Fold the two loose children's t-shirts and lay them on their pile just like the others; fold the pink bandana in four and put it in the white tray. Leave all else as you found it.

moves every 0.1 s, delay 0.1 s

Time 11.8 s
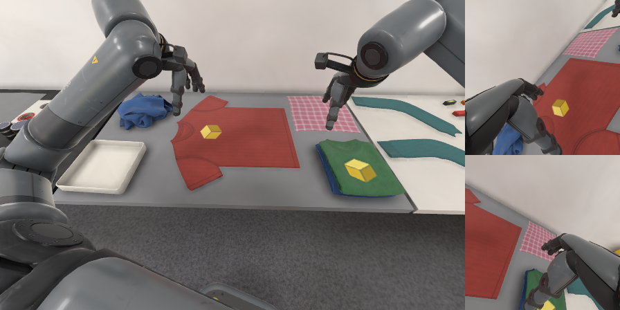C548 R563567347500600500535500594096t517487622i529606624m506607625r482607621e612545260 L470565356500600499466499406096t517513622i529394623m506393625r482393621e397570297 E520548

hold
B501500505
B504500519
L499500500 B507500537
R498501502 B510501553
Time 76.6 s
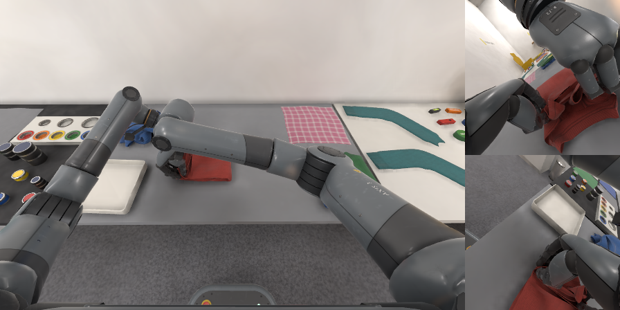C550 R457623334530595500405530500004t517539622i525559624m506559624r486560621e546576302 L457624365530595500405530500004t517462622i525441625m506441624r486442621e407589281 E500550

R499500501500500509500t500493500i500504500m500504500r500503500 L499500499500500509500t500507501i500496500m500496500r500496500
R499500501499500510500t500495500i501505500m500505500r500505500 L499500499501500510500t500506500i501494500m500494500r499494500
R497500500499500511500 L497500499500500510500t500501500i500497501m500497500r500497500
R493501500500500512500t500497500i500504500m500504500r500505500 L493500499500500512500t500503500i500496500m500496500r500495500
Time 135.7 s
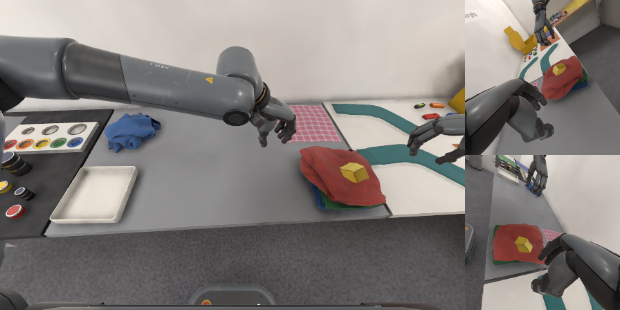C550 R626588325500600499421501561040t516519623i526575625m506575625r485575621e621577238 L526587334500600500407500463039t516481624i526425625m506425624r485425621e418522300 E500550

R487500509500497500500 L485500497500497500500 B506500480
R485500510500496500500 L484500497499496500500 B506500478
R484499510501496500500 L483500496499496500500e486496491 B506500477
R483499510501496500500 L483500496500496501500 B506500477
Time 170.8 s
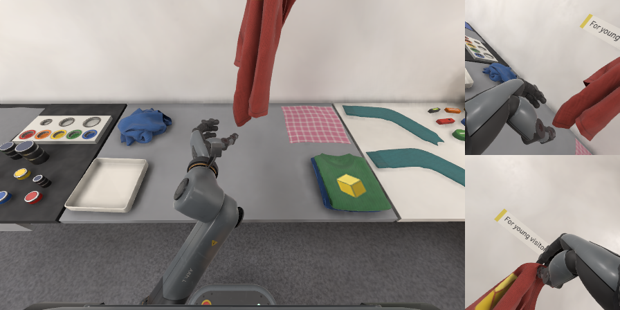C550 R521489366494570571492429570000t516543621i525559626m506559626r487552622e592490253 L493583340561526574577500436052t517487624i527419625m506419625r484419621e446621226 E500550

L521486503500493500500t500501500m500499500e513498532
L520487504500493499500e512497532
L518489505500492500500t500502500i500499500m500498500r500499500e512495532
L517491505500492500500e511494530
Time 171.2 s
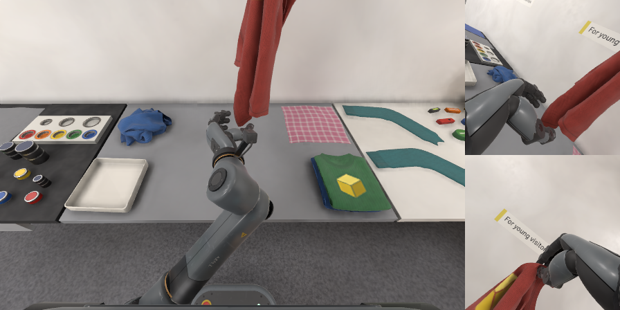C550 R521489366494570571492429570000t516543621i525559626m506559626r487552622e592490253 L504576342551526582585500447054t517489624i527418625m506418625r484417621e452620240 E500550

L514494504500493500500t500501500m500499500e508493528
L508496502e498495524
L503498501500499500500e489496521
Lt500501500i500499500r500499500e487496519
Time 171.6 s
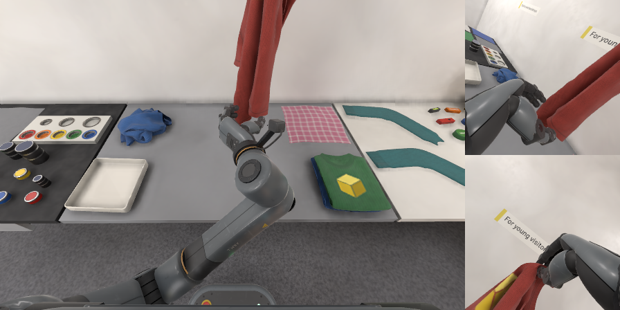C550 R521489366494570571492429570000t516543621i525559626m506559626r487552622e592490253 L509573343543526587590500456056t517490624i527417625m506416625r484417621e454617252 E500550

L503500502500498500500e495495517
L508499504500496500500e505493516
L510499506500496500500e507493515
L510500507e505493514
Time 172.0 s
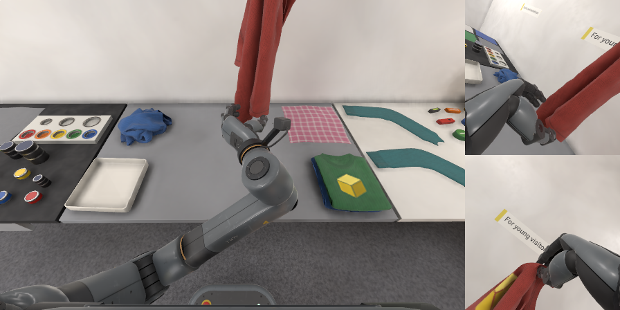C550 R521489366494570571492429570000t516543621i525559626m506559626r487552622e592490253 L511573344540526588591500459057t517491624i527416625m506416625r484416621e453615260 E500550

L509500508500499500500e504493514
L507500508500499500500e504493513
L506501509500498500500e503493513
L507501509e503492513
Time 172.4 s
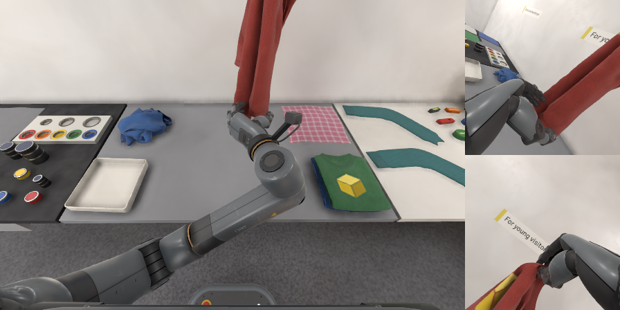C550 R521489366494570571492429570000t516543621i525559626m506559626r487552622e592490253 L515573348537526589592500462058t517491624i527416625m506416625r484416621e454612266 E500550

L506501510500499500500e502493512
L504502510500498500500e501493512
L503503511e501493512
L503503511500499500500e500493511
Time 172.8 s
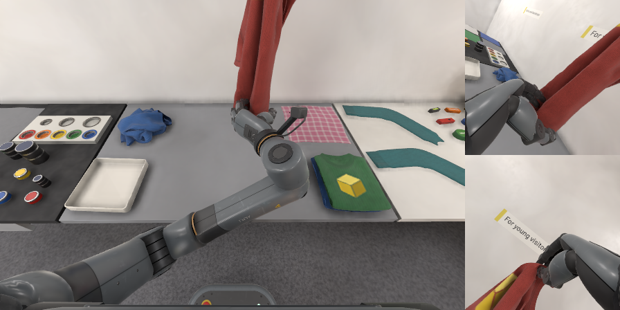C550 R521489366494570571492429570000t516543621i525559626m506559626r487552622e592490253 L517574352534526590593500465058t517491624i527416625m506416625r484416621e455609271 E500550

L502503509e500495508
L501502507500499500500
L500501504
hold
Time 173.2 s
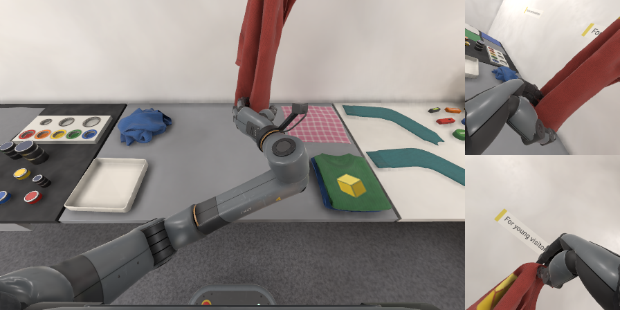C550 R521489366494570571492429570000t516543621i525559626m506559626r487552622e592490253 L518575356533526591594500466058t517491624i527416625m506416625r484416621e455607275 E500550

hold
hold
hold
hold
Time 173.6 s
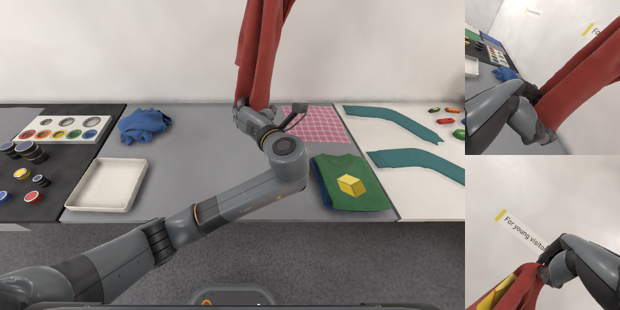C550 R521489366494570571492429570000t516543621i525559626m506559626r487552622e592490253 L518575357533526591594500466058t517491624i527416625m506416625r484416621e455607275 E500550

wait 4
Lt500499500i500501500r500505500
Lt501491500i500505500m500503500r501506500
Lt500498500i500502500m500502500r500502500
Lt500493500i500504500m500503500r500503500
Lt501484498i499510499m500506499r500505500
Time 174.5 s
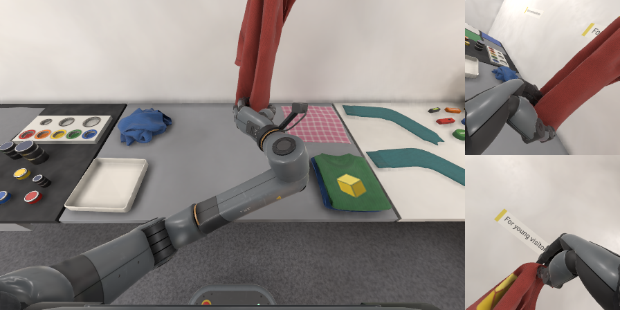C550 R521489366494570571492429570000t516543621i525559626m506559626r487552622e592490253 L518575357533526591594500466051t517486624i527419625m506418625r484420621e455607275 E500550

Lt500499500i500501500m500501500r500503500
Lt501490498i499507499m500505499r500505500
Lt499508500i500497500m500500501r500498500
hold
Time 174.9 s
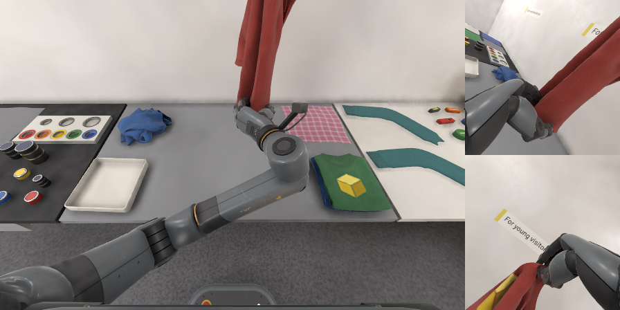C550 R521489366494570571492429570000t516543621i525559626m506559626r487552622e592490253 L518575357533526591594500466036t517477623i526425624m506423624r485425621e455607275 E500550

hold
hold
hold
L500500501t501497500i500501500m500501499r500505500
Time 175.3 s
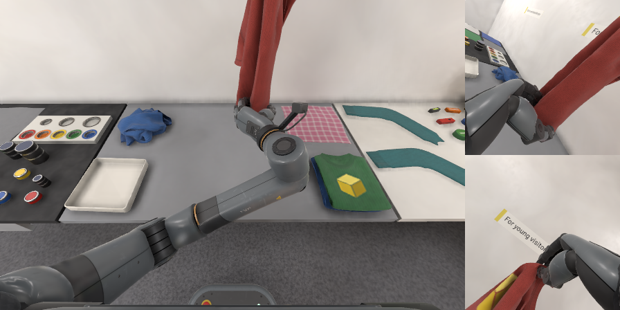C550 R521489366494570571492429570000t516543621i525559626m506559626r487552622e592490253 L518575357533526591594500466045t516484623i526422624m506422625r485422621e455607275 E500550

Lt501489499i500505500m500504499r501506500
Lt500498500i500500501m500501499r500503500
Lt500491499i500505500m500503500r500503500
Lt501486497i499509498m500506499r500503500
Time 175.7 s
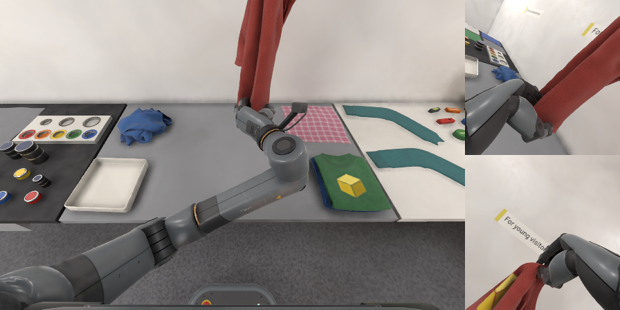C550 R521489366494570571492429570000t516543621i525559626m506559626r487552622e592490253 L518576357533526591594500466037t517478623i526425625m506424624r485427621e455607275 E500550

Lt501489499i499507499m500505500
Lt501485497i499509498m500507499r500504500
Lt500494499i500505500r500504500
Lt500492498i500506499m500505499r500505500
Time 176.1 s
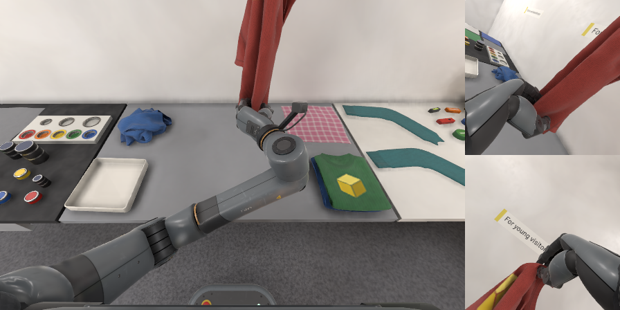C550 R521489366494570571492429570000t516543621i525559626m506559626r487552622e592490253 L518575357533525591594500466014t518464621i525434623m506431624r485431621e455607275 E500550

Lt500499500i500502500r500505500
L500500500t500495499i500504499m500504500r500504500
Lt500497500r500504500
L501500501t501488496i499508498m500506499
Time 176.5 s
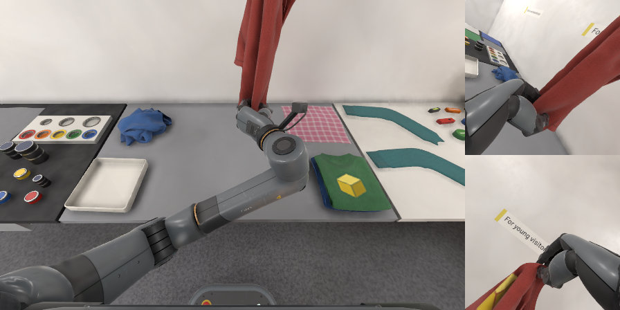C550 R521489366494570571492429570000t516543621i525559626m506559626r487552622e592490253 L518576357533526591594500466005t518459620i525439622m506436623r486436621e455607275 E500550

Lt502485494i499510497m500507498r500503500
Lt503481491i499513496m500508498r500503500
Lt503480490i499514495m500508498r500503500
Lt503479489i499515495m500508498r500503500
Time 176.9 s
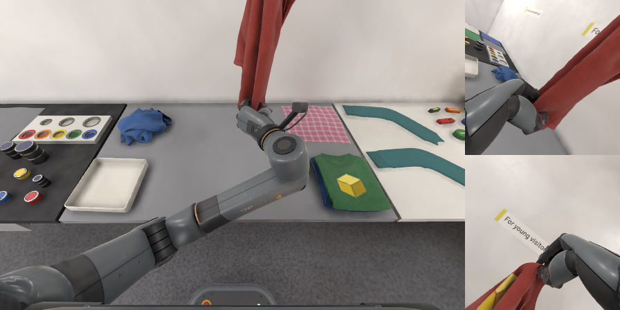C550 R521489366494570571492429570000t516543621i525559626m506559626r487552622e592490253 L518576357533525591594500466000t518457620i525441623m506440623r486440621e456606275 E500550

L500500500t503478489i499516494m500508497
Lm500509497r500502500
L500500501t503476488i499517494r500502500
Lm500509497r500502500
Lm500510496r500502500
Lt504475487i499518492r500502500
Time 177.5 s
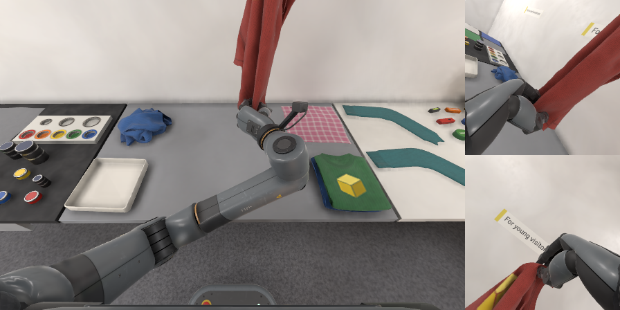C550 R521489366494570571492429570000t516543621i525559626m506559626r487552622e592490253 L518576358533525591594500466000t518457621i525441624m506441624r487444621e456606275 E500550

Lm500510496
hold
Lr500501500
Lm500510496
Lt504474487
hold
Li498519492m500511495
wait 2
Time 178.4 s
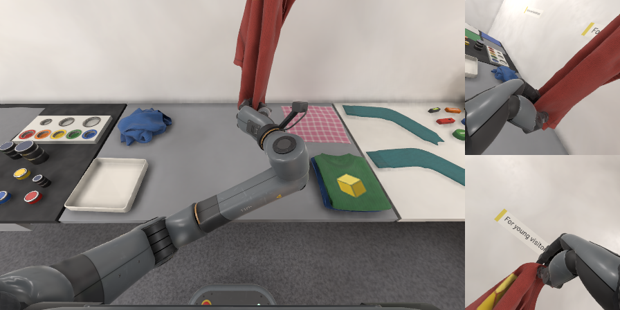C550 R521489366494570571492429570000t516543621i525559626m506559626r487552622e592490253 L518576358533525591594500466000t518457621i525441624m506441624r487447621e456606275 E500550

Lt504474486r500501500
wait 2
R501500499499500501500 L497500499499501501500
R503501498498500501500 L494499498498502502500
R505502496497501500500 L489498497497504504500
R507503495496501500500 L484498496496505506500
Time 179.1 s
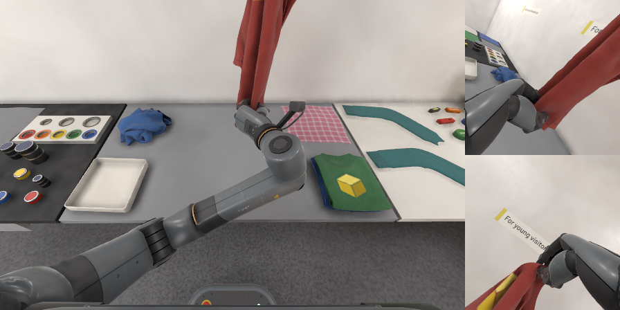C550 R522489365493572570492430571000t516543621i525559626m506559626r487552622e593491253 L517576357534528590593502464000t518457621i525441624m506441624r487447621e454607275 E500550

R509505494495501500500 L479497495495506507500
R511507493494501499500 L476496494494508508500e474503497
R512508492493501499500 L474495494493509509500e469499501
R511509492493500500500 L474494494493509510500e469497503
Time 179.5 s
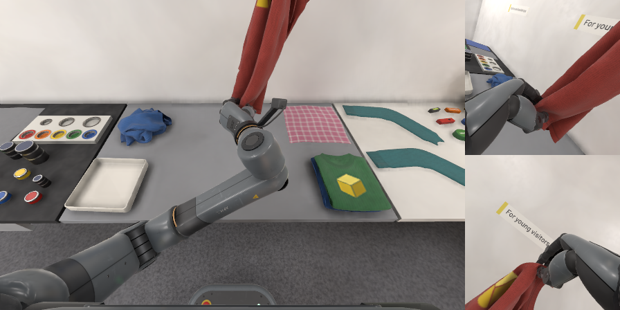C550 R526492363495577564493436577000t516542621i525559626m506559626r487552622e595491251 L507575355540540583588508454000t518457621i525441624m506441624r487447621e445609273 E500550

R510510492493501500500 L475494494493509510500e474498501
R511510492492501500500 L476493494493509510500e477498499
R510511492493501500500 L477492494493509510500e479497499
R510512492493501500500 L476491494493508510500e481495500
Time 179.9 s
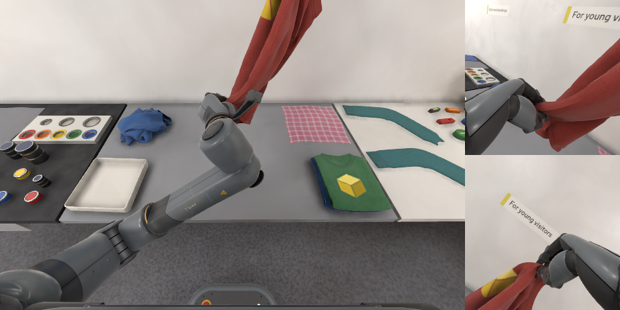C550 R531497359496583555494445583000t516542621i525559626m506559626r487552622e598493249 L497572352544554572579516440000t518457621i525441624m506441624r487447621e433608274 E500550

R510513491493501500500 L477491494493508510500e483495501
R509513491493501500500 L478490494493509510500e484494503
R508514492493501499500 L479489495493509510500
R507514492492501499500 L478488495493509510500
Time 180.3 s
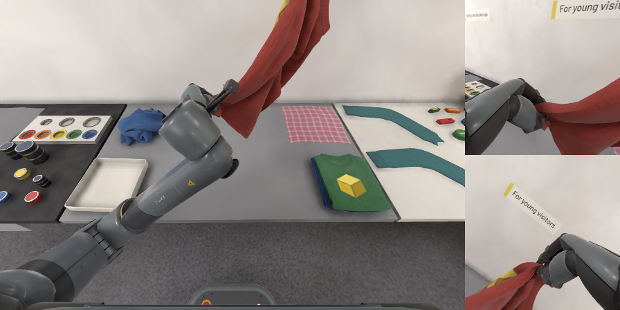C550 R535503355496588546495453588000t516542621i525559626m506559626r487552622e601495247 L487569349543568559567520429000t518457621i525441624m506442624r487447621e426606274 E500550

R507515492492501500500 L479489495493509510500
R507516492493501500500 L480488494493509510500
R507516492493501500500 L482487494493509510500
R506516491493501500500 L482487495493508510500
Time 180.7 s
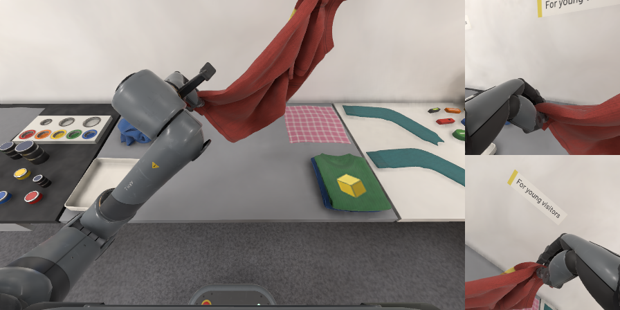C550 R538510351498593537496463593000t516542621i525559626m506558626r487552622e603496246 L478564346539580546553521418000t518457621i525441624m506442624r487447621e421602277 E500550

R505517491493501500500 L482487495493508510500
R504518492493501500500 L483487495493509510500e492485512
R504518492492501500500 L484485495493509510500e490482514
R503518491492501499500 L484485495494509510500e477473512
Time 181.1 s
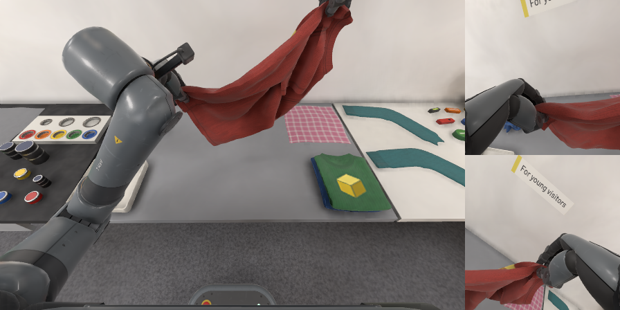C550 R541518347498596527497473596000t516542621i525559626m506558626r487552622e605498246 L470559343532589532539519410000t518457621i525441624m506442624r487447621e418596282 E500550

R502519491493500499500 L485485495493509510500e463462509
R501520491493500500500 L485484495493509509500e462458506
R501519491493501500500t505529485 L487484495493509509500e468460503
R501520491493501500500 L489484495493509510500e475462502
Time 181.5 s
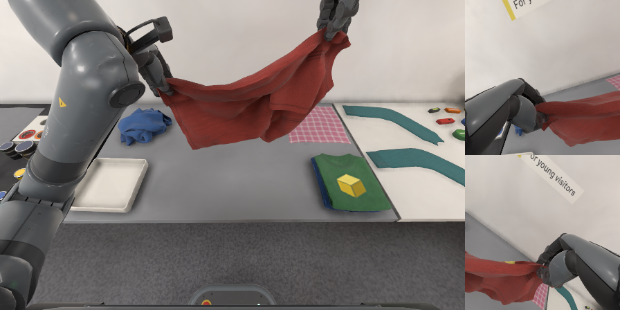C550 R542525344499598517498483598000t516542621i525559626m506558626r487552622e606499246 L464553341523595520525514404000t518457621i525441624m506442624r487447621e405581286 E500550

R500521492493501500500 L489483495493509510500e479463501
R499521492493501500500i498476489 L490483495493510509500e483464500
R498520492493501500500m500486493 L490484495493509508500e486467499
R498517493494501500500 L492486496494507507500e490472499
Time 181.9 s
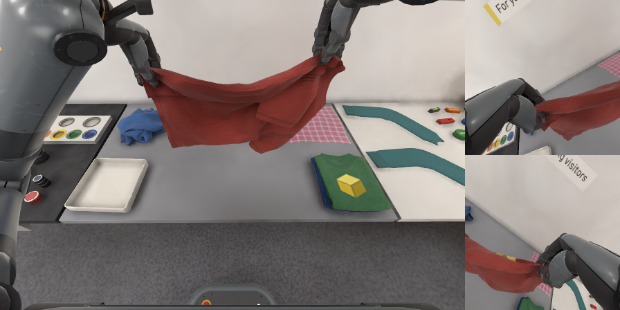C550 R541536339499600506499494600000t516542622i525559626m506558626r487552622e606500246 L458546338508599506508506400000t518457621i525441624m506442624r487447621e396565286 E500550

R498514494496500500500 L495490497496505506500e495479500
R499510496497500500500 L497492498497504504500e496485499
R500505498 L498495498498503503500e497491499
Le498496499
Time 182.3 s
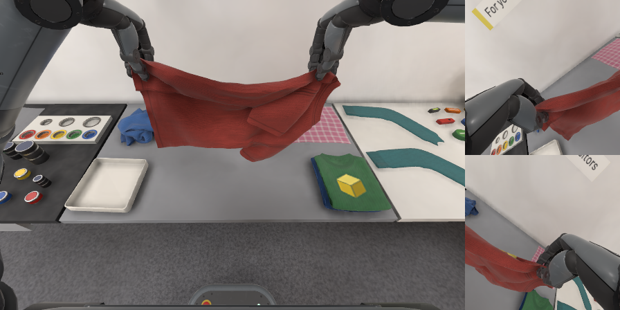C550 R541541337499600500500500600000t516542622i525559626m506558626r487552621e606500247 L455542337501600500500500400000t518457621i525441624m506442624r487447621e392555286 E500550

L499500500500500500500
L500500500
R500500500
hold
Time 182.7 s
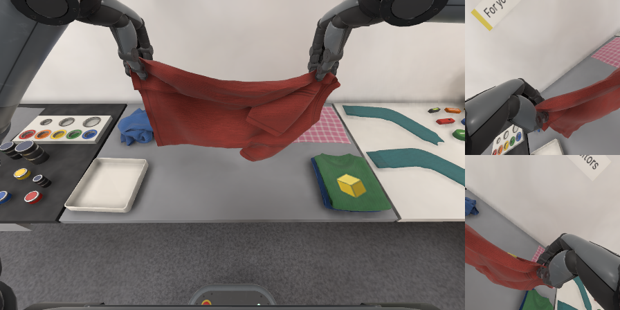C550 R541541337499600500500500600000t516542622i525559626m506558626r487552621e606500247 L455541337500600500500500400000t518457621i525441624m506442624r487447621e392554286 E500550

hold
R500500500 L501500500
hold
hold
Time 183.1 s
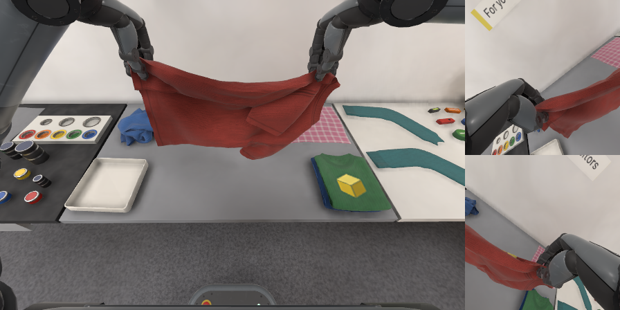C550 R541541337499600500500500600000t516542622i525559626m506558626r487552621e606500247 L455541337500600500500500400000t518457621i525441624m506442624r487447621e392554286 E500550

R500500500
L500500500
hold
hold
hold
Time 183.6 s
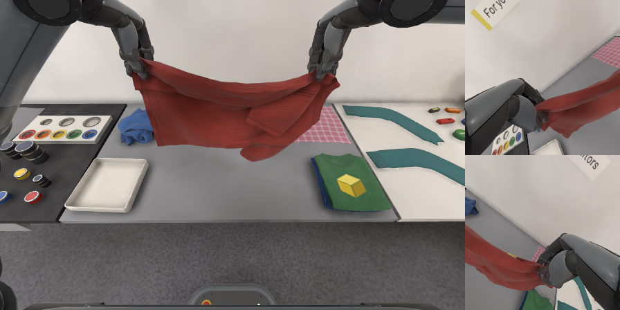C550 R541541337499600500500500600000t516542622i525559626m506558626r487552621e606500247 L455541337500600500500500400000t518457621i525441624m506442624r487447621e392554286 E500550

hold
hold
hold
Re503504504
Re506509507
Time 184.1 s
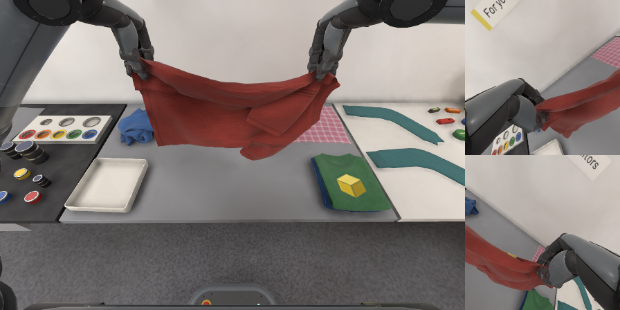C550 R541541337499600500500500600000t516542622i525559626m506558626r487552621e606500247 L455542337500600500500500400000t518457621i525441624m506442624r487447621e392554286 E500550

R501501500e506511508
Re505511508
Re505511508
Re504510508
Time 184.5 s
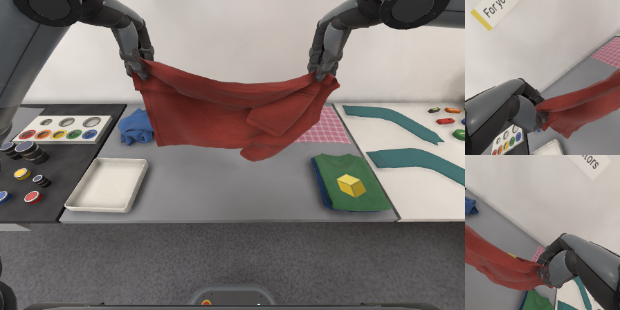C550 R541542337499600500500500600000t516542622i525559626m506558626r487552621e609504250 L455542337500600500500500400000t518457621i525441624m506442624r487447621e392554286 E500550

Re504510507
Re503510507
R501500500500500499500e503509507
Re503509507
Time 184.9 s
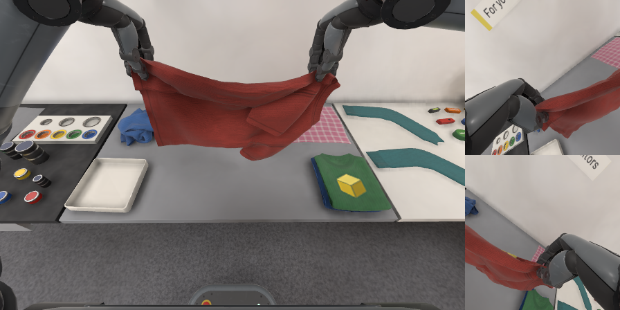C550 R541541337499600500500500600000t516542622i525559626m506558626r487552621e611509253 L455541337500600500500500400000t518457621i525441624m506442624r487447621e392554286 E500550

hold
hold
hold
hold
hold
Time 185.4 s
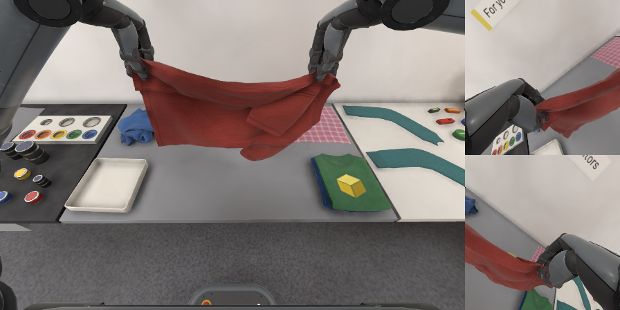C550 R541542337500600500500500600000t516542622i525559626m506558626r487552621e612511254 L455542337500600500500500400000t518457621i525441624m506442624r487447621e392554286 E500550

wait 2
R504500498 L504500499
R508499497 L508499497e500492501
R513499496 L513499496e497485499
R518499494e507502485 L517499495e498482499
R523500493e509503480 L521499493e501482502
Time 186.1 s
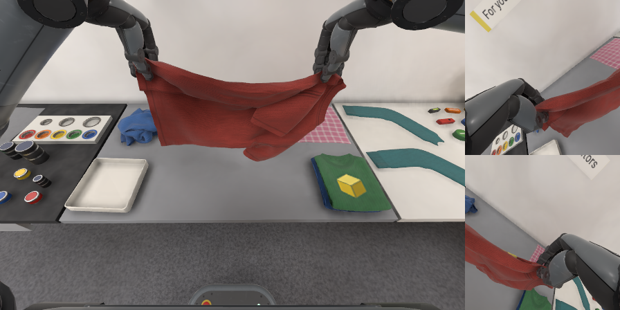C550 R544541336500600500500500600000t516542622i525559626m506558626r487552621e613512252 L458542336500600500500500400000t518457621i525441624m506442624r487447621e392551286 E500550

R526500492e510506479 L524499492e504481505
R527500492e511509480 L526500492e506481506
R527499492 L526500492e506482506
R527500492 L526500492e509481507
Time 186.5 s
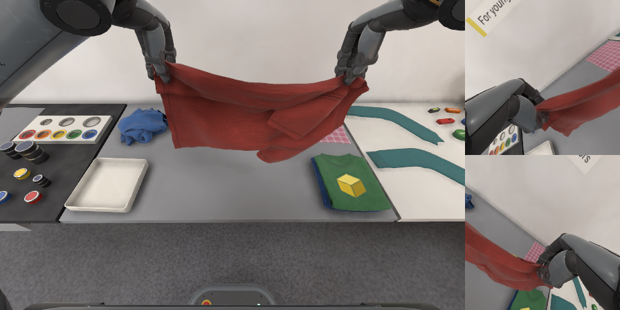C550 R555541333500600500500500600000t516542622i525559626m506558626r487552621e618514243 L468541333500600500500500400000t518457621i525441624m506442624r487447621e394542288 E500550

R527499492 L526499492e510480507
R527499492 L526499492e511480507
R527499492 L525499492e511480506
R523500493 L522499494e510481504
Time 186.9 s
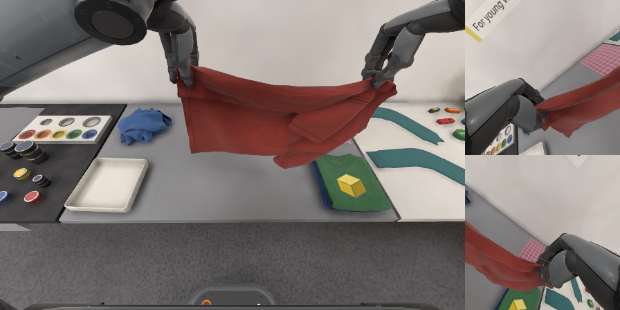C550 R567541329500600500500500600000t516542622i525559626m506558626r487552621e622520235 L480541329500600500500500400000t518457621i525441624m506442624r487447621e398533291 E500550

R519500494 L518500495e508483502
R514499496 L513500496e505487501
R509499497 L509499497e504491501
R505500498 Le502495500
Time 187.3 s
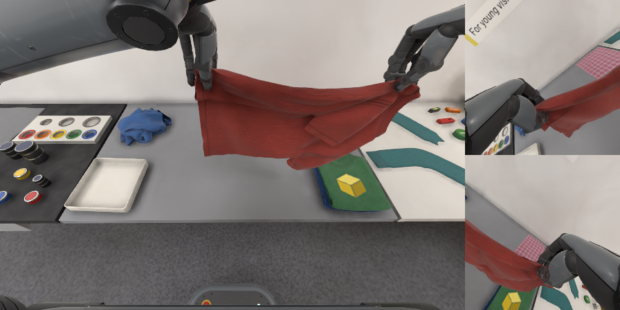C550 R576541327500600500500500600000t516542622i525559626m506558626r487552621e623524230 L488541327500600500500500400000t518457621i525441624m506442624r487447621e402526293 E500550

hold
hold
L500500500
hold
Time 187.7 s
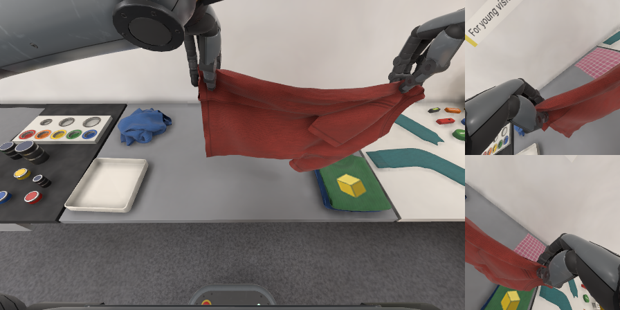C550 R577541326500600500500500600000t516542622i525559626m506558626r487552621e624525229 L489541327500600500500500400000t518457621i525441624m506442624r487447621e403524293 E500550

hold
hold
Re501504503
R499500500e502507505
Re502508507
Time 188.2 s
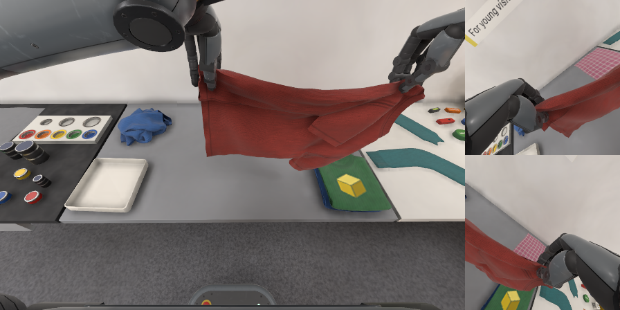C550 R577541326500600500500500600000t516542622i525559626m506558626r487552621e624526230 L489541327500600500500500400000t518457621i525441624m506442624r487447621e403524293 E500550

hold
R499500500e502507505
Re502508507
Re503510507
